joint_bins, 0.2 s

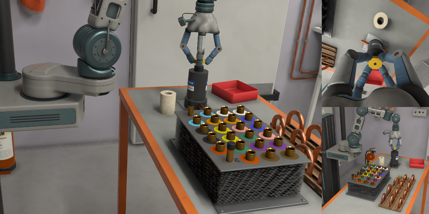R joints 30 -42 10 99 0 71 -56, 560 0 175, 0 0 -100, 36 93 0, 31, tips 0 -24 157, 24 0 157, 0 26 156, -26 0 157. Torso joints 594. Base. Camera 44 -1222 531, 28 88 -38, 96 -28 6

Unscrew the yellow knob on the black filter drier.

136 118 131 124 128 129 40 25 128 128 128 128 128 128 128 128 128 128 128 128 128 128 128 128
